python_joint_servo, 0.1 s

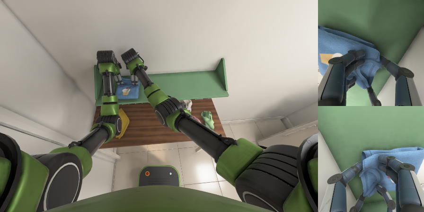R joints -34 52 54 -16 -73 -147, 688 167 1215, -6 6 -100, -100 -5 6, 30, tips 0 -24 145, 12 24 146, -12 23 147. L joints 5 33 89 -3 -86 -171, 688 270 1214, -5 -7 -100, 97 24 -6, 27, tips 0 23 145, 12 -21 146, -12 -21 146. Torso joints 840. Base. Camera 105 2 1831, 52 0 -85, 0 -100 0
right.servo_j([-0.592, 0.911, 0.948, -0.278, -1.273, -2.574])
right.gripper.move(0.030)
right.move_thumb(0.000, -0.024, 0.145)
right.move_index(0.012, 0.024, 0.146)
right.move_middle(-0.012, 0.023, 0.147)
left.servo_j([0.087, 0.584, 1.557, -0.045, -1.503, -2.977])
left.gripper.move(0.027)
left.move_thumb(0.000, 0.023, 0.145)
left.move_index(0.012, -0.021, 0.146)
left.move_middle(-0.012, -0.021, 0.146)
torso.move(0.840)
base.move(0.000, 0.000, 0.000)

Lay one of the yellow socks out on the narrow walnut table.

right.servo_j([-0.596, 0.899, 0.966, -0.295, -1.259, -2.570])
right.move_middle(-0.012, 0.023, 0.146)
left.servo_j([0.089, 0.575, 1.568, -0.042, -1.480, -2.975])
left.move_thumb(0.000, 0.023, 0.146)
